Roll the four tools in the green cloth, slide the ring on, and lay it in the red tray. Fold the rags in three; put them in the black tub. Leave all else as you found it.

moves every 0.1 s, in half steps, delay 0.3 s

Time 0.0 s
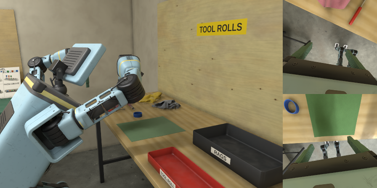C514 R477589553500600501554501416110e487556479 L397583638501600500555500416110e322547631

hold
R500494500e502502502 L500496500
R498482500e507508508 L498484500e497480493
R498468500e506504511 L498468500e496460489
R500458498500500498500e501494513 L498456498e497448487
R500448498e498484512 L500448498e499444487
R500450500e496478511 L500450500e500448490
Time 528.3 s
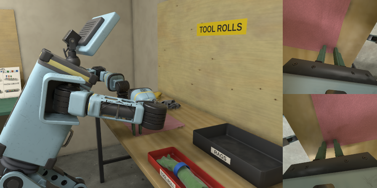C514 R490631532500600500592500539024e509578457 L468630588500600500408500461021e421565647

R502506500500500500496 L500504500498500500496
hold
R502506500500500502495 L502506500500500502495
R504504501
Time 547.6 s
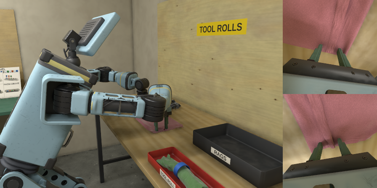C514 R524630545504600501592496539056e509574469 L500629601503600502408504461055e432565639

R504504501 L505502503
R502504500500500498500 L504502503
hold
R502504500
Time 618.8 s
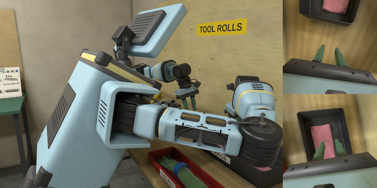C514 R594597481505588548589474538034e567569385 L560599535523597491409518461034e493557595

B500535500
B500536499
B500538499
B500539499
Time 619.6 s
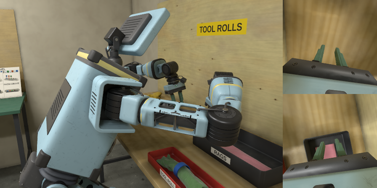C514 R581597511505588548589474538034e555569413 L547599565523597491409518462034e480557624

B500541499
B500541500
B500540499
B500540499
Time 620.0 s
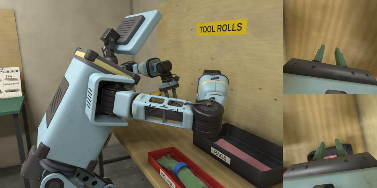C514 R575597524505588548589474538034e547569429 L541599579523597491409518462034e474557640

B500540499
B500540500
B500540500
B500539500
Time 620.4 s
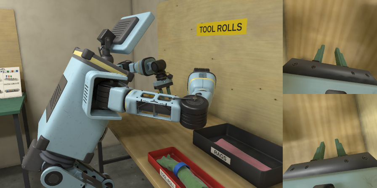C514 R567597542505588548589474537034e540569445 L534599597523597491409518462034e467557656

B500538499
B500537499
B500537499
B500536500
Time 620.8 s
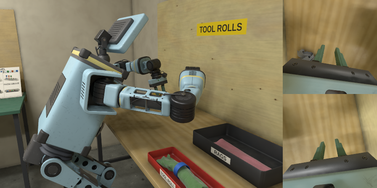C514 R561597556505588548589474537034e534569460 L528599611523597491409518462034e461557672

B500534500
B500532500
B500531499
B500530499
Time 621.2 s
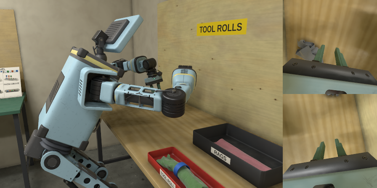C514 R555597570505588548589474537034e527569475 L521599625523597491409518462034e455557686

B500529499
B500527500
B500525500
B500523500
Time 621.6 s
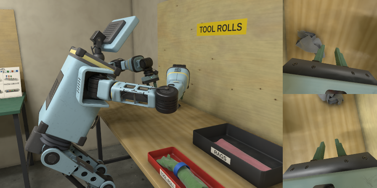C514 R550597582506588548589474537034e522569486 L516599637523597491409518462034e450557698

B500521500
B500519500
B500518499
B500516499
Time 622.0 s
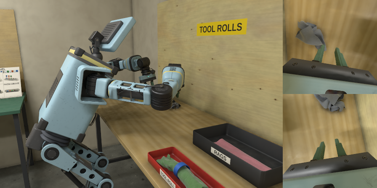C514 R546597592506588548589474537034e518569496 L512599647523597491409518463034e446557707

B500513500
B500511500
B500509500
B500507500
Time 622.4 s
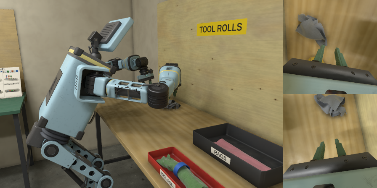C514 R543597599506588548589474537034e515569502 L510599654523597490409518463034e443557713

B500505500
hold
hold
hold
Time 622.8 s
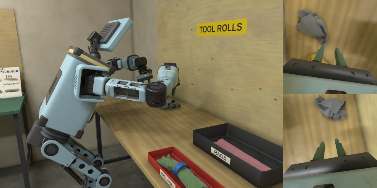C514 R541597602506588548589474537034e514569505 L508599657523597490409518463034e442557716

R502500502501492494500
R503502507502484488500
R504504511503478484500
R505506513503476484497
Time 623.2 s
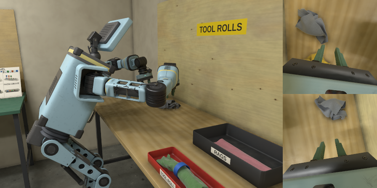C514 R541597602506587548588473539034e514569505 L508599657523597491409518463034e442557716

R507508518506472483500
R506510520506470481500
R506512522506470481500
R507510526508470479500
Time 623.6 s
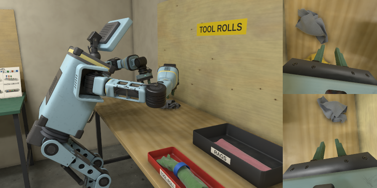C514 R542598605507586551578463551031e514571506 L508599657523597491409518463034e442557716

R509512526508470479500
R509514526508470481500
R509512526510472484497
R509512526511472484500
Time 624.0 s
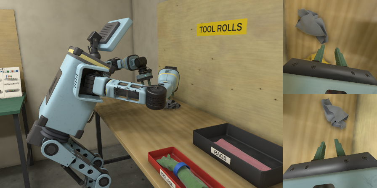C514 R544601610507582557558450564031e514574508 L508599657523597491409518463034e442557717

R507514526511474486500
R507514526511476488500
R505512524512476490500
R506512522512476492500e501514515
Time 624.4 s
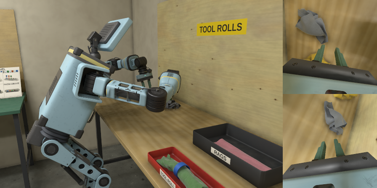C514 R546604616502576565534438571028e515578511 L508599657523597491409518463034e442557716

R507514524514476491500e501514516
R507514526514474491500
R505516524514474491500
R505518524514476493497
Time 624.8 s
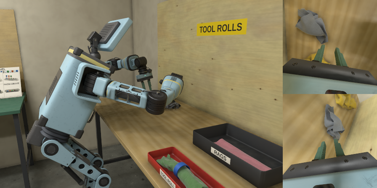C514 R547607621496570571519431570028e515582514 L508599657523597491409518463034e442557716

R506516522514476493500
R506516522514478493500
R503518523514480493500
R501518523513482495500
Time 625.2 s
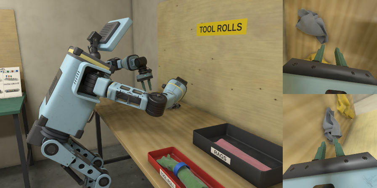C514 R548610627484562577499422563025e515587520 L508599657523597491409518463034e442557717

R502516521511484496500
R500518518509486496500
R498520520509488498500
R496520520506490499500
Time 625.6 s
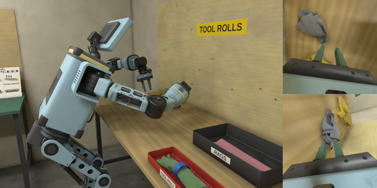C514 R549613631477556580489417555025e514592528 L508599657523597491409518463034e442557716

R496516518506492499500
R497512514504494499500
R497506505502496500500
R498502502
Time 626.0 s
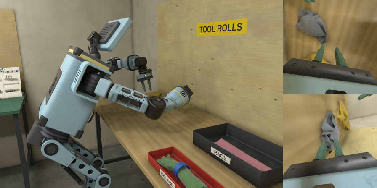C514 R548617635470551580483414548025e513594534 L508599657523597491409518463034e442557716

R500500500
hold
hold
R499500504
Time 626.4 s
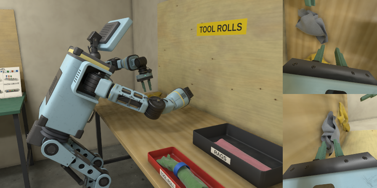C514 R548619636468550581482413546025e513595535 L508599657523597491409518463034e442557716

R496502509
R493502513
R493502515
R492502517
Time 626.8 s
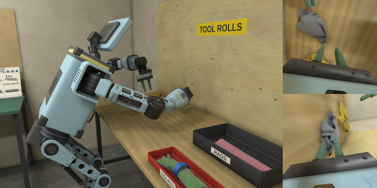C514 R548619637468550581482413547025e513595536 L508599657523597491409518463034e442557717

R493502515
R495502513
R495502513
R493500515
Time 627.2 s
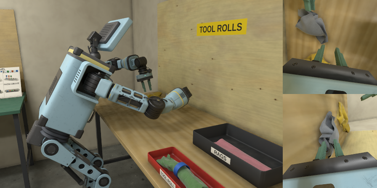C514 R546619641468550581482413547025e513595538 L508599657523597491409518463034e442557717

R493500515
R493498513
R496498511e504494503
hold
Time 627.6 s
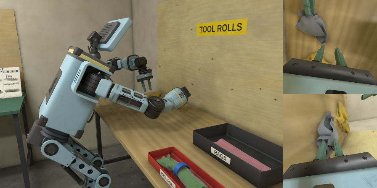C514 R545619644468550581482413547025e513596540 L508599657523597491409518463034e442557717

hold
hold
hold
R500500500500500500491
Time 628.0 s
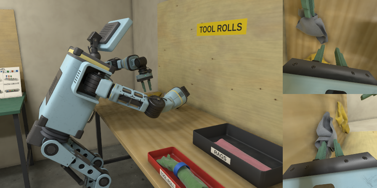C514 R544619645468550581482413547025e513595540 L508599657523597491409518463034e442557717

hold
R500500500500500500492
hold
R500500500500500500495
hold
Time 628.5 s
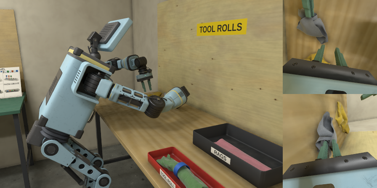C514 R544619645468550581482413547009e513595540 L508599657523597491409518463034e442557717

hold
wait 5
R500498500498502500500 L500500500500490502500
R500496500 L500500502499482504500
R500490500496502499500 L500502502499476506500
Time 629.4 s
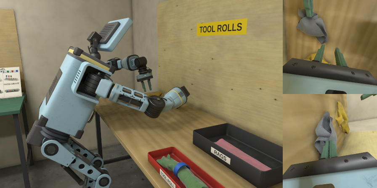C514 R544619645468550581482413547002e513595540 L508599657523597491409518463034e442557717

R500488500494504499500 L500502502499474506500
R500484498494506499500 L500502502501470506500
R498484498494504499500 L500504502500468508500
R498482500492504498500 L500504502498468508500
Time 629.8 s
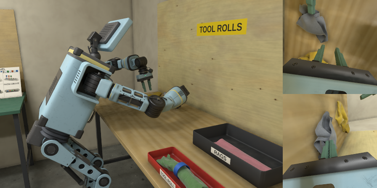C514 R544618645470552580482415549002e514593540 L508600657521598493415515450034e443557715

R500482500492506498500 L502504502498466508500
R500484498492506500500 L501504504498464508500e510492490
R500484498494506501500 L500504502498464508497
R498484500492508500500 L500504502498462508500
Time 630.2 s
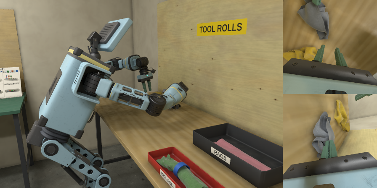C514 R544614645474557578483418554002e515590538 L508600658517599497428510431034e445557713

R498484500491508502500 L502508502498462508500
R500484500491508504500 L501508504498462508500
R500484500489508504500 L500506502498462508500
R498484500489510504500 L500506502499462506500
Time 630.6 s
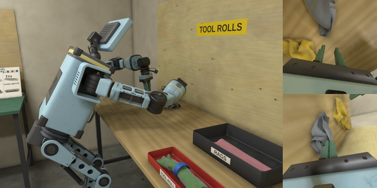C514 R544611645478561576487421560002e517587537 L508601658511599500450505414031e447556712

R498484498489510504500 L502506502499462506500
R498484498489510506500 L502506502499464506500e503496496
R498484500489510506500 L502506502499464506500
R496486499489510506500 L502506500497464504500
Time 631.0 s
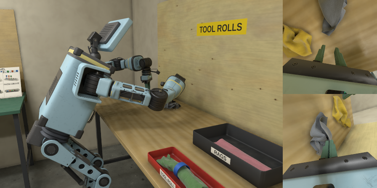C514 R544607644481566572494425566002e518583538 L508603659506600501476502403031e449557710

R498486500489510506500e505472505 L502508500497466504500
R498486500489510506500 L502506502499468504500
R500488498489510506500 L502506502499468504500
R498492498491510506500 L502506502500468502500
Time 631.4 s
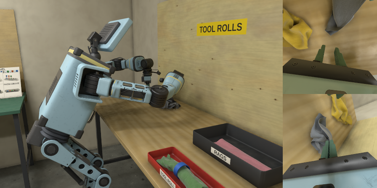C514 R543604644483571568502431573002e519578539 L509604659502600500504500400031e450557709

R498492500492510507500 L502504502500470500500
R498492500492508507500 L502506500500472500500
R500492500493508505500 L502506500500472500500
R500494500493508505500 L502508500500470500500
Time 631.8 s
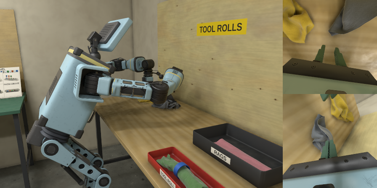C514 R543602644485576564511437577002e520574540 L509605660500600500527500404031e450557709

R498494500494508507500 L502508500500468500500e500498500
R498494498494510507500 L504508501500468500500e498496502
R498494498494510507500 L504508501498468498500
R500494498494510507500 L502510500498468498500
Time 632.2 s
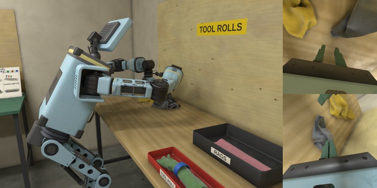C514 R543600644486578560518442579002e520572541 L509607660500600500548500412031e450558709

R498496500494510507500 L502510500500468500500
R498496500494510507500 L504508501500466500500
R498496500494508507500 L504510501498466498500
R500496498494508507500 L504510501498466498500
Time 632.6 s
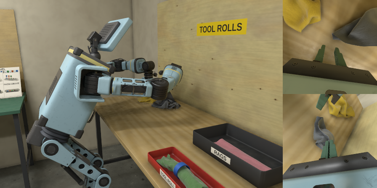C514 R543599643486580558527446580002e520570542 L510609660501600499568499427031e450559709

R500496500494510507500 L502510500498466498500
R500496500494510507500 L502508500500466498500
R498496500496510507500 L502508500500468498497e500498500
R498496500496510507500 L504510501498468500500e500498500
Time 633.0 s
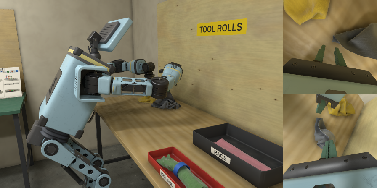C514 R543598643486582556535451580002e520569543 L511611660502600499585497447031e450560709

R500496498497508505500 L504508501498470498500
R500496500497508505500 L502508500498470498500
R498498500497508505500 L502508500500472498500
R498498500497508505500 L502506500500472498500
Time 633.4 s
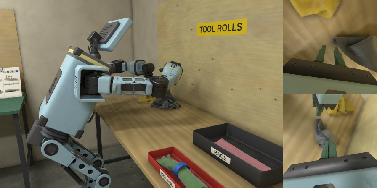C514 R542597643486583555543456578002e520568544 L512613660504600499595496469028e450560709

R500498500497508505500 L502506498498474498500
R500498500499508506500 L502504500498476498500
R500498500499506506500 L502504500500478498500
R500498498499506504500 L502502500500480498500
